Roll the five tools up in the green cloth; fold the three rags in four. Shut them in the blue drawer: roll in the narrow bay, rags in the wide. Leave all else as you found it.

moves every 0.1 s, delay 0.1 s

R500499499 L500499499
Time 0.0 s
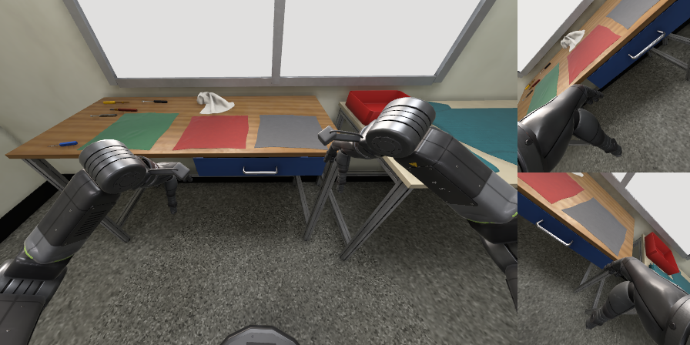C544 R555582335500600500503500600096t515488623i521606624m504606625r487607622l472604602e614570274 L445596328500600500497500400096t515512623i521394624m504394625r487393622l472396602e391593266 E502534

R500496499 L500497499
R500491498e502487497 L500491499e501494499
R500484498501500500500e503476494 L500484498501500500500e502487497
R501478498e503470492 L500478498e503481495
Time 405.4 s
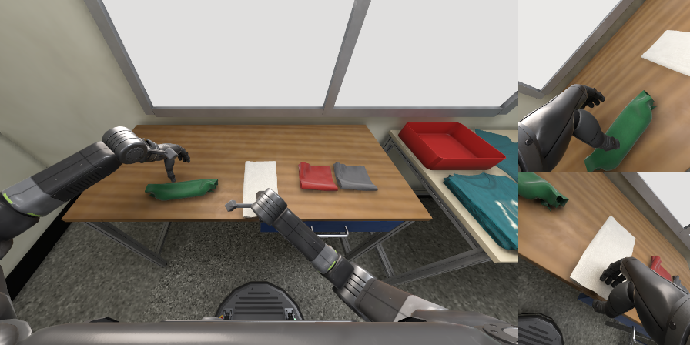C549 R505645324500600492501508600040t515519625i521574625m505575625r487575622l472577610e565627262 L430616354500600500479500402083t515502625i521404626m504405625r488404622l472403606e377573268 E500549

Rm499500500
hold
L502500500
L502500501e500496502
Le500497501
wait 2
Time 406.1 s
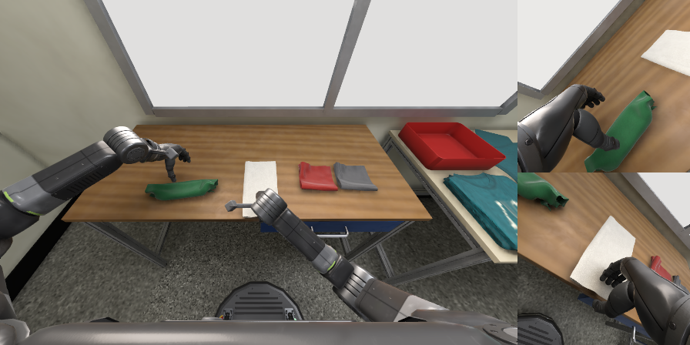C549 R505645324500600492501508600040t515519625i521574625m504575625r487575622l472577610e565627262 L430617354500600500479500402083t515502625i521404626m504405625r488404622l472403606e377572268 E500549

hold
R501501498501500500500
R501502497503500500500m501500501
R501502496505500500500
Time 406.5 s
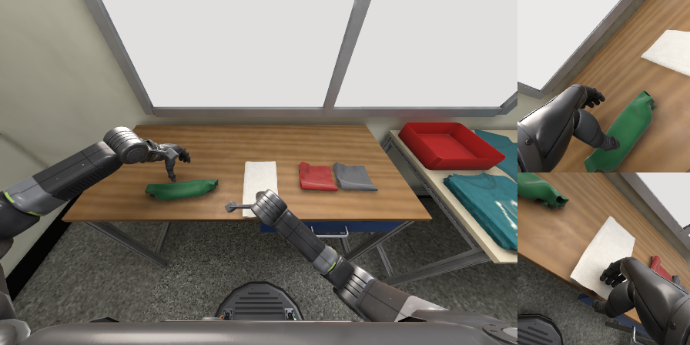C549 R505645324500600493501507600040t515519625i521575625m504575625r487575622l472577610e565627261 L430617354500600500479500402083t515502625i521404626m504405625r488404622l472403606e377572268 E500549

R502502495507500499500
R502503494509499499500
R502503494512499500500m500499500
R501503493513500500500
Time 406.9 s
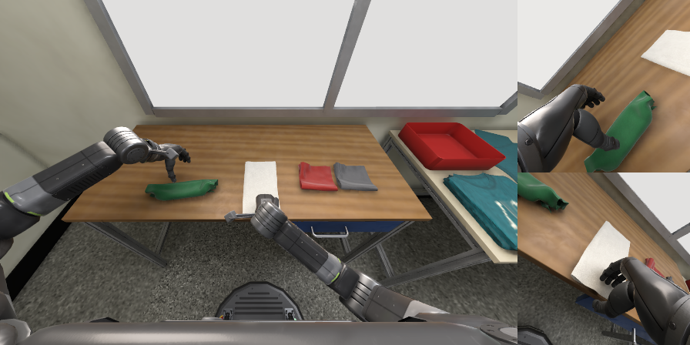C549 R506646323501600506500494600041t515519625i521575626m505575626r487575622l472577610e568628258 L430617354500600500479500402083t515502625i521404626m504405625r488404622l472403606e377572268 E500549

R501503493513500500500m499499499
R501503493513500500500
R501503494513500500500
R500504494513500501500
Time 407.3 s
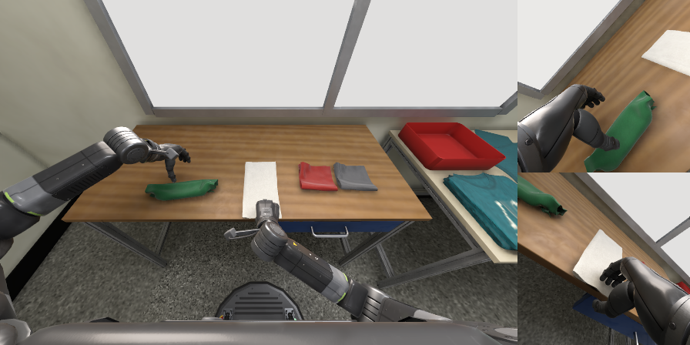C549 R506647321501597525500475597040t515519625i521575626m504574625r487575622l472577610e573629251 L430617354500600500479500402083t515502625i521404626m504405625r488404622l472403606e377572268 E500549

R501506495513500500500
R501506495513500500500
R501506495513500500500
R501507495513500500500
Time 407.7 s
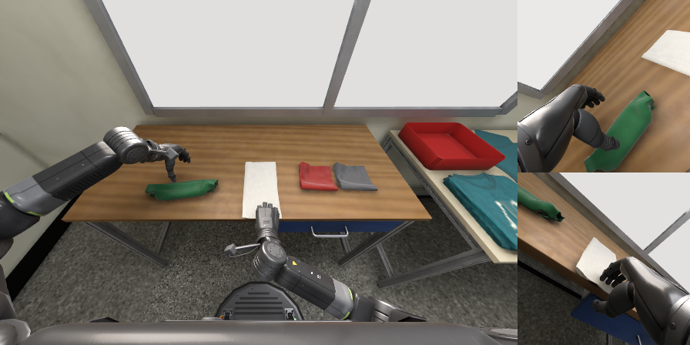C549 R505649320501590543500457590041t515519625i521575626m504575625r487575622l472577610e577629245 L430617354500600500479500402083t515502625i521404626m504405625r488404622l472403606e377572268 E500549

R501506495512500500500i500499500m501499500
R501504495512500500500m501498500
R501504495512500500500
R501504496513500501500i500498500m500497500
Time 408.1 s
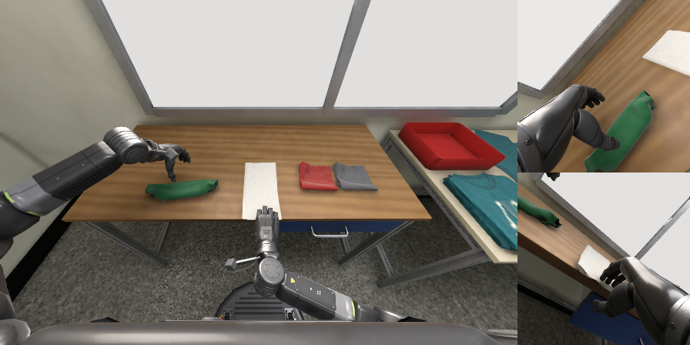C549 R505650318501580560500440580041t515519625i521575626m504575625r487575622l472577610e579629240 L430617354500600500479500402083t515502625i521404626m504405625r488404622l472403606e377572268 E500549

R501504497513500501500
R501505497513500500500i500498499
R501506497513500500500
R500507497513500500500
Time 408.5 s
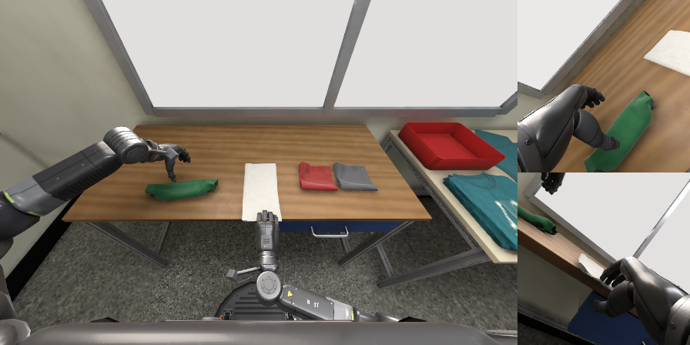C549 R505652317501567574500426567041t515519625i521575625m504575626r487575622l472577610e580629238 L430617354500600500479500402083t515502625i521404626m504405625r488404622l472403606e377572268 E500549

R500507497512500500500i499497500
R501505498510500500500
R501503498509500500500m500496499
R501502499507500500500i500495500m500495499
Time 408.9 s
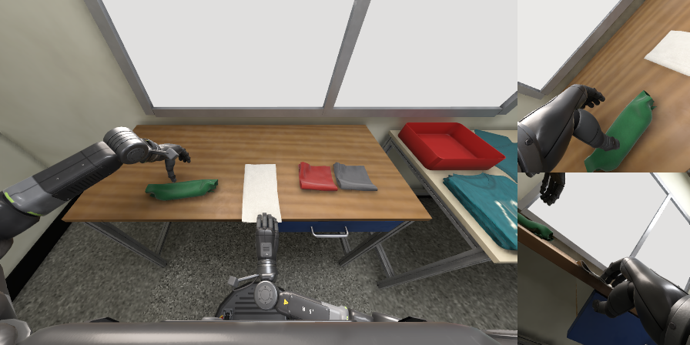C549 R505653316500551586500414551042t515519625i520576625m504576626r487575622l472577610e578630238 L430617354500600500479500402083t515502625i521404626m504405625r488404622l472403606e377572268 E500549

R501502500505500500500
hold
Ri500496499
R502501500
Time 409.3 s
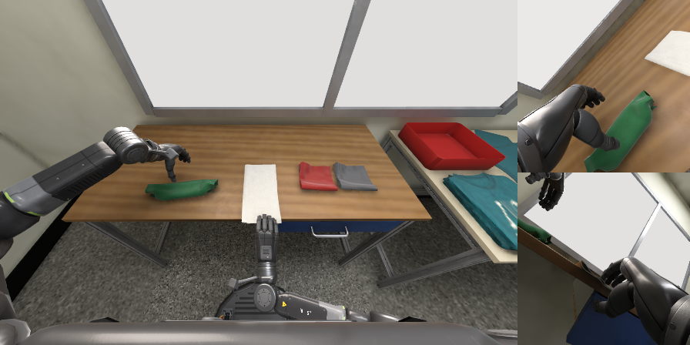C549 R505653316500547588500412547040t515519625i521574625m504574625r487575622l472577610e578630239 L430617354500600500479500402083t515502625i521404626m504405625r488404622l472403606e377572268 E500549

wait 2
R502498501t500502500m500496500r500497500l500499500
R502495502500501500500t500506500i500495500m500494500r500494500l500496500
R502492502
R501491503t500505500i500496501m500494500r500494500l501496500
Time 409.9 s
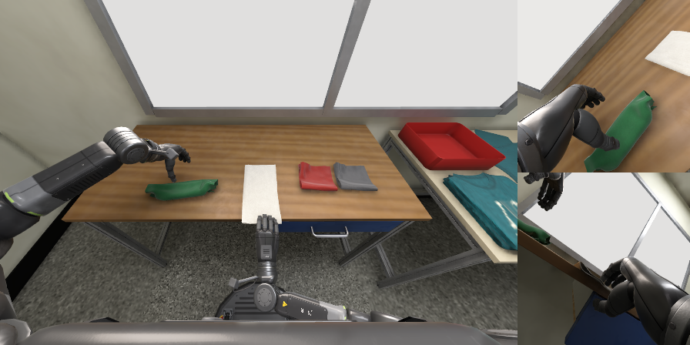C549 R505652316500547588500412547033t515523625i521571625m504570626r487571622l472574610e578630239 L430617354500600500479500402083t515502625i521404626m504405625r488404622l472403606e377572268 E500549

R501491503t500505500i500496500m500495500r500494500l501495500
R501491502t500505500i500495500m500495500r500494500
R501491502t500505500i500494500m500494500r500494500l500495500
R501492502t500505500i500495500m500494500r500494500l500495500
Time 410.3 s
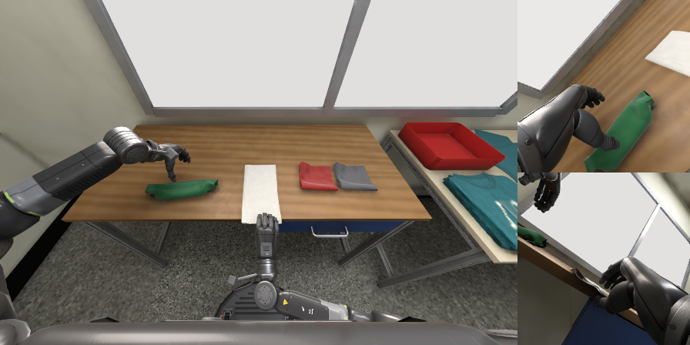C549 R505648317501547588500412547019t515529625i521565626m504563626r487563622l473568610e579630239 L430617354500600500479500402083t515502625i521404626m504405625r488404622l472403606e377572268 E500549

R501494502t500505500i500494500m500494500r500494500l500495500
Rt500505500i500494500m500494500r500494499l500494500
R501499500t500505500i500494500m500494500r500494499l500494500
Rt500505500i500494500m500494500r500494500l500494500
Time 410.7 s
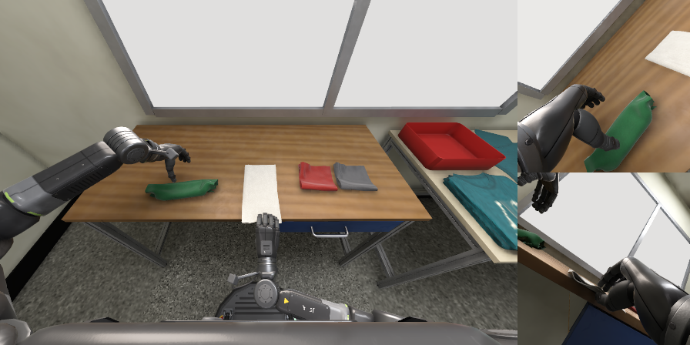C549 R505646318501547588500412547008t515534625i521558626m504556626r487557622l472562610e579629239 L430617354500600500479500402083t515502625i521404626m504405625r488404622l472403606e377572268 E500549

Rt500505500i500494500m500494500r500495500l500494500
Rt500506500i500494500m500494500r500495500l500494500
Rt500506499i500493498m500494499r500495500l500494500
Rt500509499i500493498l500494499
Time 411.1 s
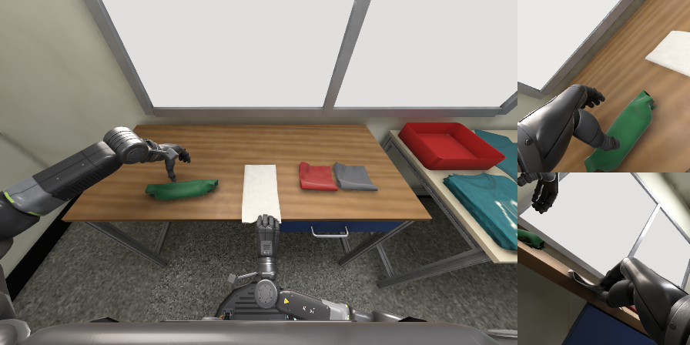C549 R505646318501547588500412547000t515537626i521553626m504551627r487550622l472554610e579629239 L430617354500600500479500402083t515502625i521404626m504405625r488404622l472403606e377572268 E500549

Rt500510497
Rt501518494i499492497m501494497
Rt502525490i499487495m501492496
Rt502527489i499486494m501491495
hold
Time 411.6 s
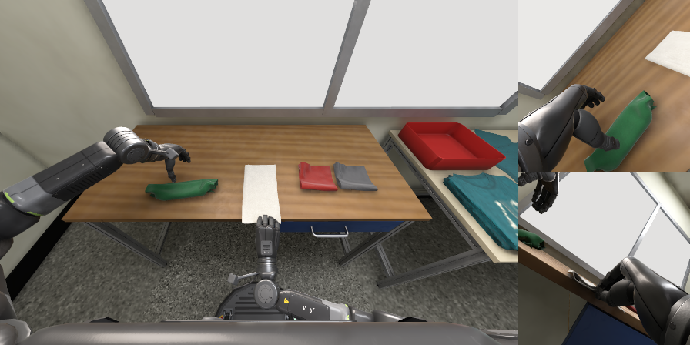C549 R505646318501547588500412547000t515537626i521551626m504550627r487547622l472550609e579629239 L430617354500600500479500402083t515502625i521404626m504405625r488404622l472403606e377572268 E500549

hold
Rt502525490i495488495
hold
R501501502
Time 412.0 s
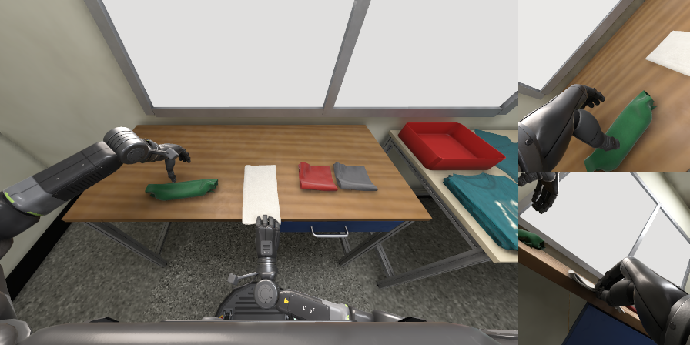C549 R505646318501547588500412547000t515539625i525549625m505550626r487547622l472550609e579629239 L430617354500600500479500402083t515502625i521404626m504405625r488404622l472403606e377572268 E500549

hold
hold
hold
hold
R501496501498500501500
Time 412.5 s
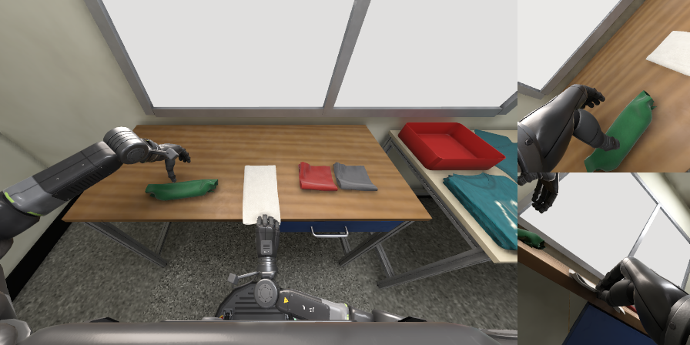C549 R505646318501547588500412547000t514539625i522550625m505550626r487547622l472550609e579629239 L430617354500600500479500402083t515502625i521404626m504405625r488404622l472403606e377572268 E500549

R501492501497500501500
R501487502496499500500
R501484503495499500500
R501480508493500500500
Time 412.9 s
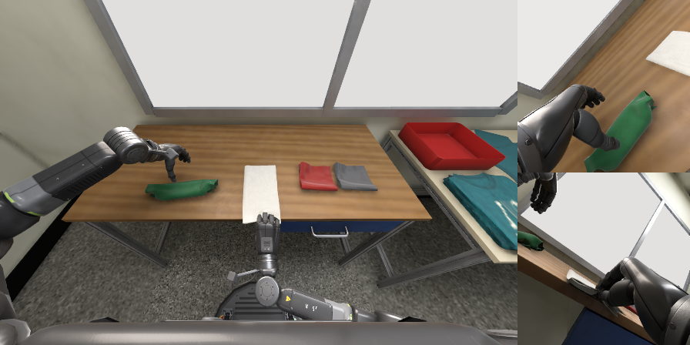C549 R505643319500551586500414551000t514539625i522550625m505550626r487547622l472550609e580629239 L430617354500600500479500402083t515502625i521404626m504405625r488404622l472403606e377572268 E500549

R501478512490500500500
R501477515489500500500e498500509
R501478516488500500500e495500513
R501478518488500500500
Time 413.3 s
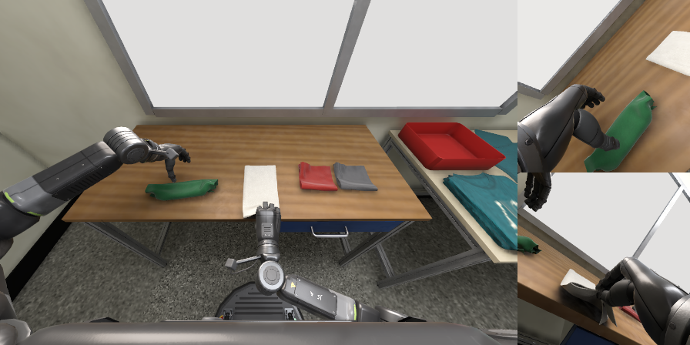C549 R506634324500563577500423563000t514539625i522550626m505550626r487547622l472550609e580629240 L430617354500600500479500402083t515502625i521404626m504405625r488404622l472403606e377572268 E500549

R500479518488500500500
R500481520488500500500
R500482521488500500500
R501484522488500500500
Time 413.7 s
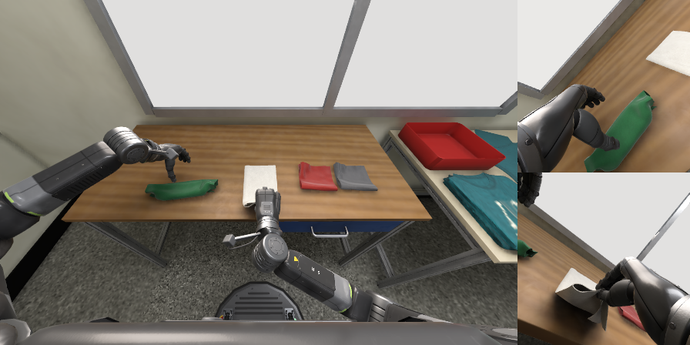C549 R505627331500576565500435576000t514539625i522550626m505550626r487547622l472550609e575629247 L430617354500600500479500402083t515502625i521404626m504405625r488404622l472403606e377572268 E500549

R501485524487500500500e485494530
R501488525486500500500e484492532
R501490525486500500500e484490533
R500492525486500501500e489487536
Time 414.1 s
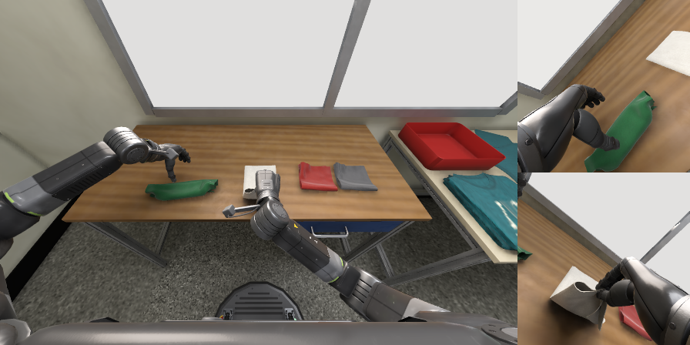C549 R505622341500587548500452587000t514539625i522550626m505550626r487547622l472550609e569627259 L430617354500600500479500402083t515502625i521404626m504405625r488404622l472403606e377572268 E500549

R500494526486500500500e494482540
R501496527486500500500e497478540
R501498527486500500500e497477536
R501501526486500500500e493479529
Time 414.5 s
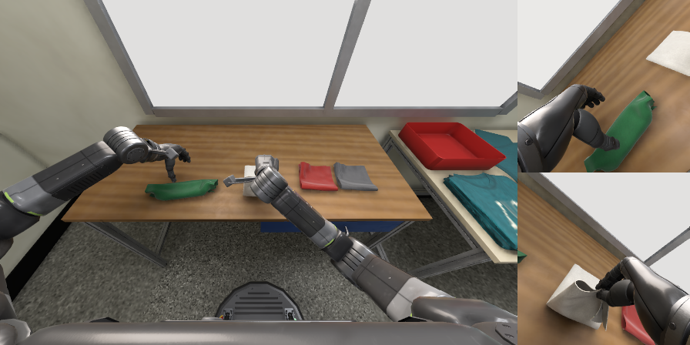C549 R505620352500596529500471596000t514539625i522550626m505550626r487547622l472550609e565619275 L430617354500600500479500402083t515502625i521404626m504405625r488404622l472403606e377572268 E500549

R500503525486500500500e488482524
R500505525487500500500
R501507525487500500500
R501509524487500500500
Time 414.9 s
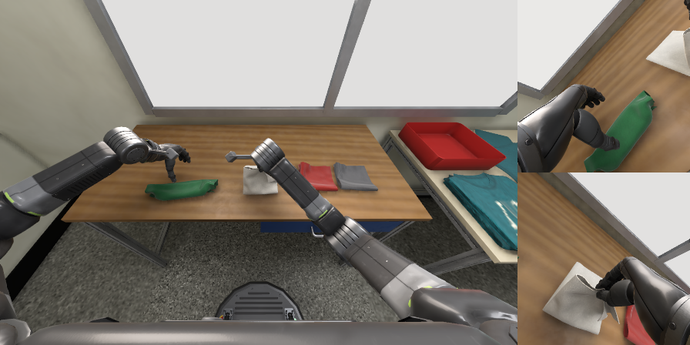C549 R505623362500600509500491600000t514539625i522550626m505550626r487547622l472550609e561611286 L430617354500600500479500402083t515502625i521404626m504405625r488404622l472403606e377572268 E500549

R501510523487500500500
R501511522488500500500
R500513521489500501500e490477518
R500515519491500501500e494475519
